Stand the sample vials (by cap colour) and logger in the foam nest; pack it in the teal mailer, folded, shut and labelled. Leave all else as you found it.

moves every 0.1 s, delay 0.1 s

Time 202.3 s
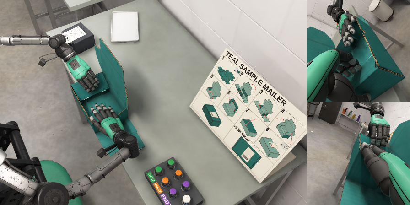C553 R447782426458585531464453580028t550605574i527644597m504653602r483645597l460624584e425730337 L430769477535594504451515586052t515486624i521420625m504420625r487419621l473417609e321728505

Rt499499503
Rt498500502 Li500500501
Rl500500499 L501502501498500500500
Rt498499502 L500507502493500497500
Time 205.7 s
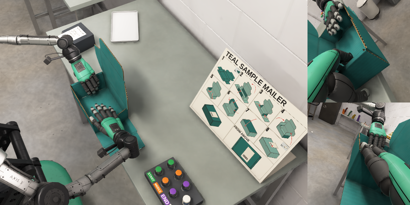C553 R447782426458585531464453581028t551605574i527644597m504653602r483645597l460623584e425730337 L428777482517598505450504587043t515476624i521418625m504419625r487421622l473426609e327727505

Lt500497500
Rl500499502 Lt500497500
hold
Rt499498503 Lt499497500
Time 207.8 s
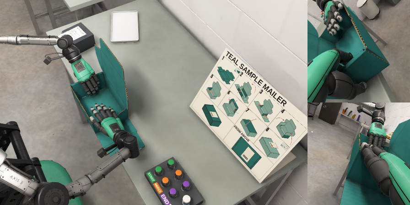C553 R447782426458585531464453581028t551605574i527644597m504653602r483645597l460622586e425730337 L428777482517598505450504587029t515462625i521418625m504419625r487421622l473426609e327727506

Rl500501499 Lt504467482i499521497m501511498r501506499
Lt505468481i499521496m501511497r501506499l500501500
Rt500499502 Lt505468482i500521496m500511498r500506499
hold
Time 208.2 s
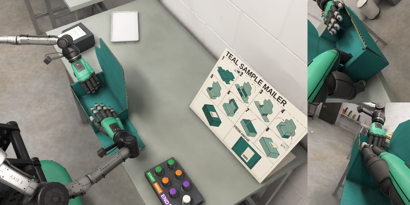C553 R447782426458585531464453581028t551605574i527644597m504653602r483645597l461623585e425730337 L428778482517598504450505587020t516458623i521423625m504423624r488424621l473423609e327727506

Rl499500500 Lt504469483r500505500l500502500
Lt504468482r500505500
Rl499500500
Rl499500500 Lt504468482i500516497m500506498r500505499l500502500
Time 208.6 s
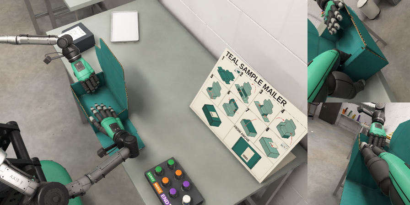C553 R447782427458585531464453581028t552605574i527644597m504653602r483645597l460624585e425730337 L428778482517598504450505586015t516456623i521427624m504427624r487428621l473425609e327727506

hold
hold
Rl500499501
L502499497t504468482m501505499r500504499l500502500
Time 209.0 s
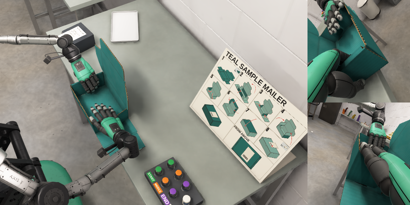C553 R447782426458585531464453580029t552605574i527644597m504653602r483645597l460624584e425730337 L428778483517598504450505586011t516455622i521430624m504429624r487430621l473426609e327727506

L502498497
L502498497i499514497m500505499r500504499
L502498497t504469482i499515496m500506499l500502500
L502497497
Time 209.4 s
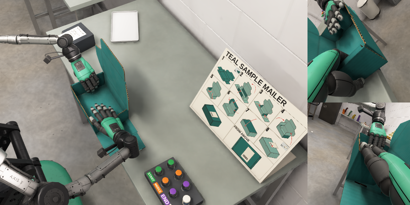C553 R447782426458585531464453580029t552605574i527644597m504653602r483645597l460623585e425730337 L428777483517599504450505586006t515453622i521432624m504431624r487431621l473428609e327727506

L502497497t505469482r501504499l500502500
L502497497
L501497497
L501496497m500506498l500502500
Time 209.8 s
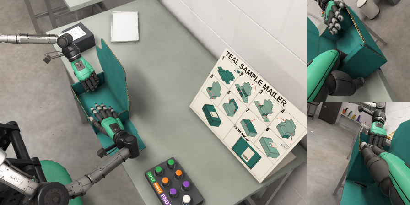C553 R447782426458585531464453580029t552605574i527644597m504653602r483645597l460623585e425730337 L428776483516599505450504587004t515451622i520433624m504432624r488431621l473430609e327726506

Rl500499501
hold
hold
L501499498493500496500t504474486i500512497m500505499
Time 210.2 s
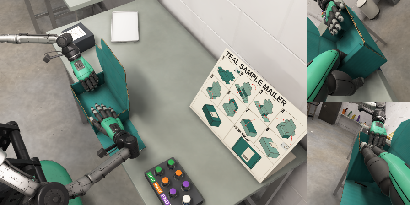C553 R447782426458585531464453580029t552605574i527644597m504653602r483645597l460623585e425730337 L427776482516599505450504587004t516451622i520433624m504432624r488431621l473431609e327726506

L501500500486500492500t503480490i500508498m500503499r500503500l500500499
L500502501484500490500t502484493i500505499m500501500r500502500
L500501502484500490500t502487494i500503499m500499500l500501500e491507494
L500502503487499492500t501487494i500501500m500498500
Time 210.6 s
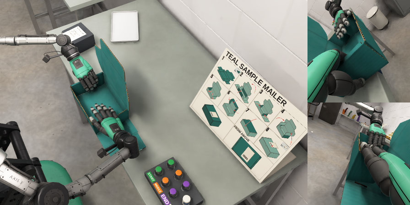C553 R447782426458585531464453580029t552605574i527644597m504653602r483645597l460623585e425730337 L427777482526596488452523585006t516454624i521434624m504432624r488432621l473429609e324728505

L500504503490499494500t501486494i500499500m500499500r499500500l500500501
L500506502t500486495i500499501l500501500
Rt499499502 L499509502496500498500l500501500
Rl500500499 L499512502t500486495m500499500r501500500l500501500
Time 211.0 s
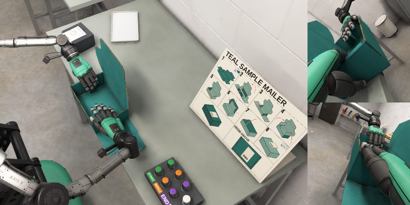C553 R447782426458585531464453581028t551605574i527644597m504653602r483645597l460623585e425729337 L428777482531593480454534582014t516459625i521429625m504431624r487432621l473427609e322730503

L499515502
L499515502i500506499
Ll500501500
Rl500500501
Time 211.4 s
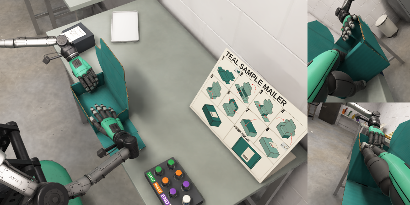C553 R447782426458585531464453581028t550605574i527644597m504653602r483645597l460623584e425729338 L428777482532592480453534582015t516458625i521428625m504430624r488432621l472425609e323730503

hold
Rl500501500
Rl500500501 L499511501502500502500
Rl501500500 L500506500509500506500
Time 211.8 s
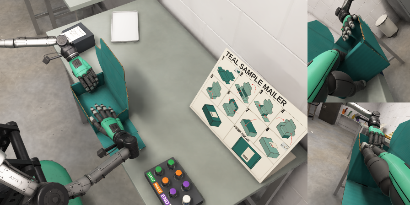C553 R447782426458585531464453581028t550605574i527644597m504653602r483645597l460624584e425730338 L428777482531593480453533582014t516458625i521428625m504430624r488432621l472424609e323730503

Rl501498502 L501503499511501507500
Rl500499500 L502500498510501506500t500490496i500502500r500501500
L502498497508500505500r500502500l500502500
Rl498502496 L503497496506500504500t500493497
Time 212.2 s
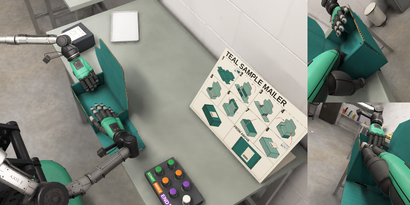C553 R447782427458585531464453581028t551605574i527644597m504653602r483645597l462621588e425730337 L428777483522597496451514586007t516453623i521432624m504430624r488431621l473426609e324727505

Rl498502496 L502497496505500503500t501492497r500501500
Rl498502496 L502496496505500503500
Rl499502495 L501498497504500503500r500501500l500501500
hold
